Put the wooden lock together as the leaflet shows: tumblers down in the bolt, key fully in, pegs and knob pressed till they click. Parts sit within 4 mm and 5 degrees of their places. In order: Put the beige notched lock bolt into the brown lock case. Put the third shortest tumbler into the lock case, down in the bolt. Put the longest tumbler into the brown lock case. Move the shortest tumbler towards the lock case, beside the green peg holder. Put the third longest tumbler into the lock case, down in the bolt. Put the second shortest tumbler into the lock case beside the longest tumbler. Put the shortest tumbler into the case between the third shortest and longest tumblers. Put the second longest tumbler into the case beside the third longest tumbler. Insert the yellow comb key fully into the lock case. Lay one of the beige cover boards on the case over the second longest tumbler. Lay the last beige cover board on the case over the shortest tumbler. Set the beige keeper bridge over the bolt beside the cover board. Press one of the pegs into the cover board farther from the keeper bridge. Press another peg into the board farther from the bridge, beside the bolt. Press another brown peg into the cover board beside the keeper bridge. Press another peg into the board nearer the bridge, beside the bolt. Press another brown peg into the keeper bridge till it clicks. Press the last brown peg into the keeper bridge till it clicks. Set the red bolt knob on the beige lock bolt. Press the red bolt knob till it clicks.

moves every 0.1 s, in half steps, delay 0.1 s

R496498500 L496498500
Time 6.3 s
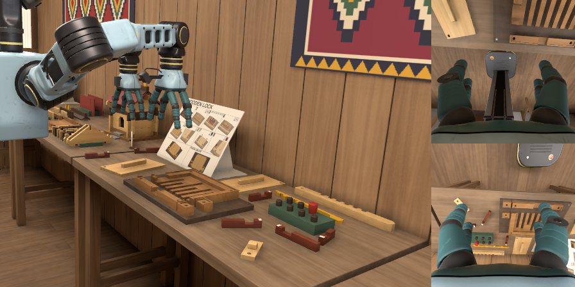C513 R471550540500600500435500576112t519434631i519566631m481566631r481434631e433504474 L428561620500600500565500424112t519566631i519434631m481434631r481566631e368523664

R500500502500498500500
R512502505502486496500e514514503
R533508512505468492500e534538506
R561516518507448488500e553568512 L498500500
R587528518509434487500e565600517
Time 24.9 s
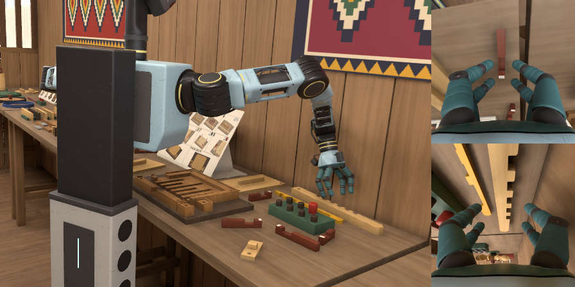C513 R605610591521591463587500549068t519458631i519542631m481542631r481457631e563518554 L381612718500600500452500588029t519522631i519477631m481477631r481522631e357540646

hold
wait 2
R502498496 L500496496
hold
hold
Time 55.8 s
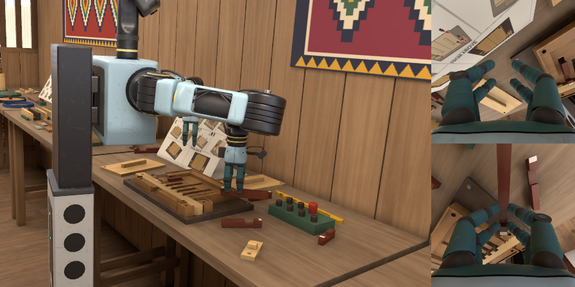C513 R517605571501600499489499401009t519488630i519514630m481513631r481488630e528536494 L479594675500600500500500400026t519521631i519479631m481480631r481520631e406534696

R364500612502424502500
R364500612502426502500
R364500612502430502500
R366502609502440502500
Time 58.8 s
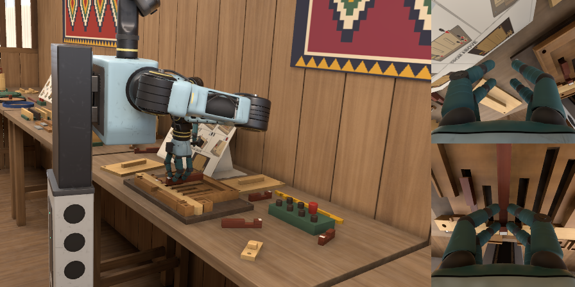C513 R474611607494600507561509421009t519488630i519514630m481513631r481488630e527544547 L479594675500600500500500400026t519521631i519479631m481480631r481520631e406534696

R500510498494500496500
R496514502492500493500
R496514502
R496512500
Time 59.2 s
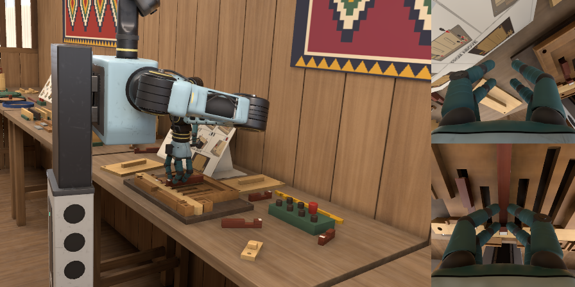C513 R474613608496600504561505421009t519488630i519514630m481513631r481488630e526545549 L479595676500600500500500400026t519521631i519479631m481480631r481520631e406534696

R500508496498500498500t500522488i500462473m500462472r500537474
R500506494496500498500
R498508496492500493500
R494510498491500491500
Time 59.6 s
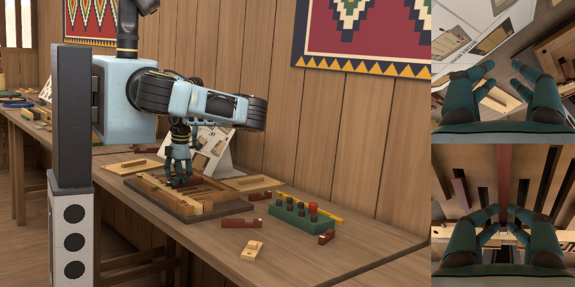C513 R474614607498600502561503421009t519488630i519513630m481513631r481488630e525545550 L479594676500600500500500400026t519521631i519479631m481480631r481520631e406534696

R492510497492500493500
R494510496
hold
hold
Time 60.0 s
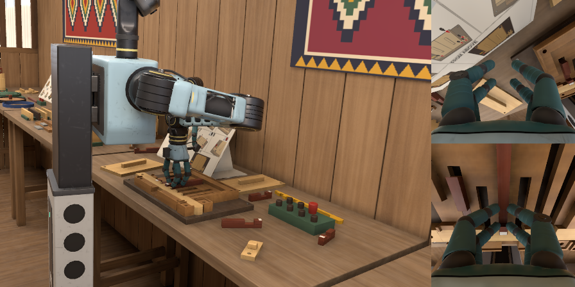C513 R473616607501600498561498421009t519488630i519513630m481513631r481488630e524546554 L479595676500600500500500400026t519521631i519479631m481480631r481520631e406534696

hold
Rt500518491i500469481m500469480r500530481
R498502498t500506497i500489495m500488495r500511495
Rt500499500i500501500m500501500r500499500
Rt500497500i500503500m500503500r500497500
Rt500496500i500505500m500505500r500496500
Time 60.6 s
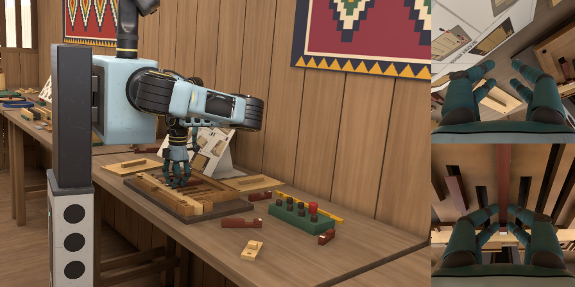C513 R473616607501600498561498421012t519487630i519514630m481514631r481486631e523546554 L479594676500600500500500400026t519521631i519479631m481480631r481520631e406534696

R498496498t500494500i500506500m500506500r500494500
R498476498
R502454494500502500500i500502500
R519442483498510500500t500498501
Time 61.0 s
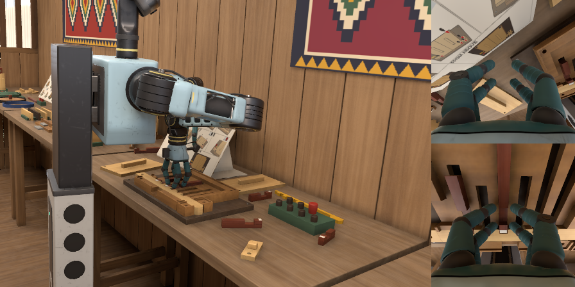C513 R472615607501600498561498421023t519481630i519520631m481520631r481481631e523546554 L479595676500600500500500400026t519521631i519479631m481480631r481520631e406534696

R540442469498522502500
R572454449498540504500
R599466429498556506500
R614480416495570510500
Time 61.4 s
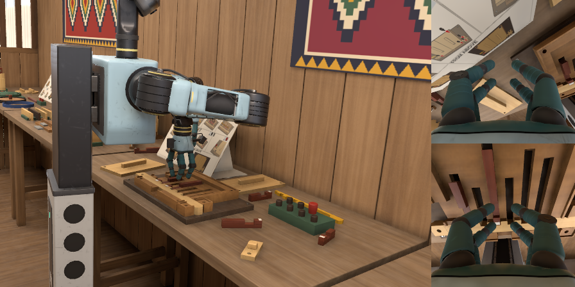C513 R478606604500600497552498415026t519479631i519521631m481521631r481479631e528541547 L479595676500600499500499400026t519521631i519479631m481480631r481520631e406534696

R621488410495580510500i500500501
R621494412497586512500
R618498414499590512500
R616500414501594512500
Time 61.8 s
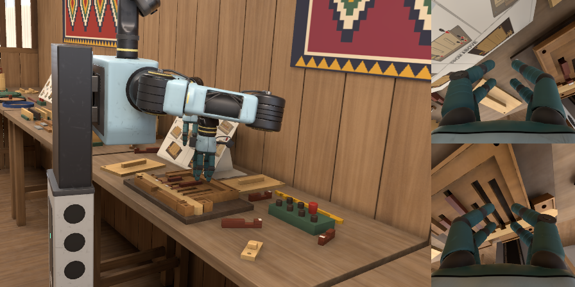C513 R497604590493600498513499401026t519479631i519521631m481521631r481479631e533540523 L479594675500600500500500400026t519521631i519479631m481480631r481520631e406534696

R614500414501596512500
R612500416503596510500
R610500418505596510500e456488383
R608500420507598509500e451486394
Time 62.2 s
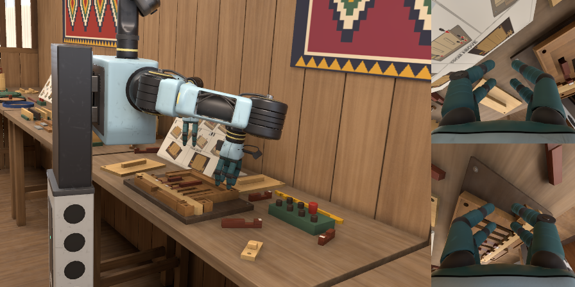C513 R516604577486599505461499408026t519479631i519521631m481521631r481479631e529539499 L479594675500600500500500400026t519521631i519479631m481480631r481520631e406534696

R606500419507598509500
R606498419510598507500
R606498419510598505500
R606500417512596503500
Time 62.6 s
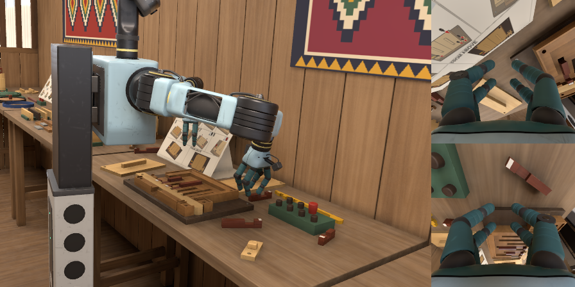C513 R534604565486597518418499443026t519479631i519521631m481521631r481479631e521537482 L479594675500600500500500400026t519521631i519479631m481480631r481520631e406534696

R608500418512596501500
R610500416512594499500
R612500416512592499500
R616504414510588497500
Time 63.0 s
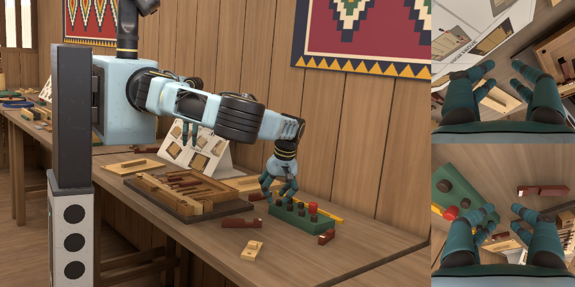C513 R552604551498596529400499494026t519479631i519521631m481521631r481479631e513536472 L479594675500600500500500400026t519521631i519479631m481480631r481520631e406534696

R616510414510584495500
R612520416508574495500
R600530425506562494500
R574536445504546494500
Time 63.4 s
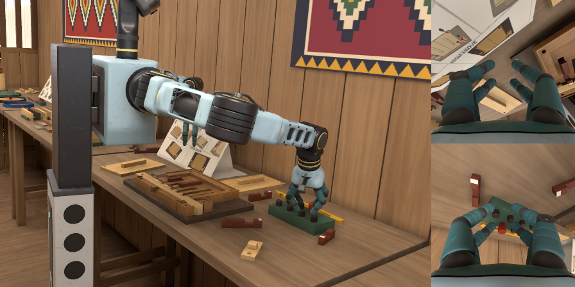C513 R572605538514594532409499541026t519479631i519521631m481521631r481479631e509536469 L479594675500600500500500400026t519521631i519479631m481480631r481520631e406534696

R544538467502530496500
R521526485
R506514494
hold
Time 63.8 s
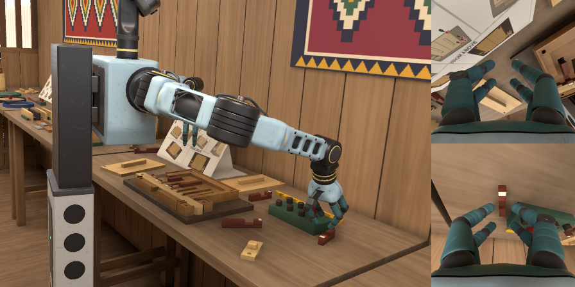C513 R582611530521593530419499559026t519479631i519521631m481521631r481479631e510538470 L479594675500600500500500400026t519521631i519479631m481480631r481520631e406534696

hold
hold
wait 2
R496498502
R496498504
